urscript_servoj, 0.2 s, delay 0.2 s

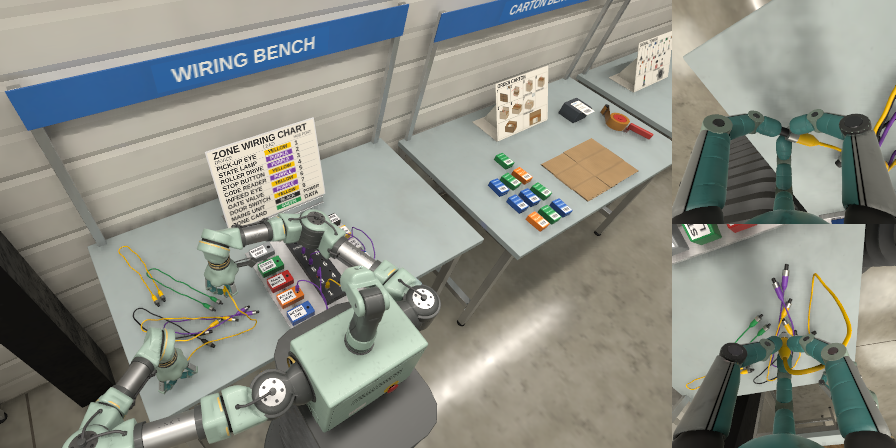R joints 93 -14 -78 73 -136 127 86, 434 177 190, 0 0 -100, -72 70 0, 8, tips 0 -11 146, 10 7 146, -11 7 146. L joints 102 82 -119 130 -127 91 28, 321 396 37, 0 0 -100, 99 10 0, 13, tips 0 16 131, 11 -6 129, -13 -8 131. Torso joints 372. Base. Camera -242 334 1332, 49 -40 -77, -54 -84 9
servoj([1.6260, -0.2516, -1.3551, 1.2661, -2.3745, 2.2167, 1.5050]) # right
rq_move(240) # right
set_thumb([0.000, -0.011, 0.146]) # right
set_index([0.010, 0.007, 0.146]) # right
set_middle([-0.011, 0.007, 0.146]) # right
servoj([1.7883, 1.4322, -2.0820, 2.2695, -2.2135, 1.5839, 0.4867]) # left
rq_move(232) # left
set_thumb([0.000, 0.016, 0.131]) # left
set_index([0.011, -0.006, 0.129]) # left
set_middle([-0.013, -0.008, 0.131]) # left
set_torso([0.372])
set_base([0.000, 0.000, 0.0000])

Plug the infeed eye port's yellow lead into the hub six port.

servoj([1.5808, -0.0895, -1.3348, 1.5836, -2.3802, 2.2607, 1.6304]) # right
rq_move(255) # right
set_thumb([0.000, 0.006, 0.137]) # right
set_index([-0.008, -0.005, 0.133]) # right
set_middle([0.009, -0.005, 0.132]) # right
servoj([1.8674, 1.3949, -2.0273, 2.2696, -2.0174, 1.5637, 0.3724]) # left
rq_move(255) # left
set_thumb([0.000, 0.007, 0.125]) # left
set_index([0.005, -0.002, 0.126]) # left
set_middle([-0.003, 0.002, 0.122]) # left
set_torso([0.375])
set_base([0.000, 0.000, -0.0001])
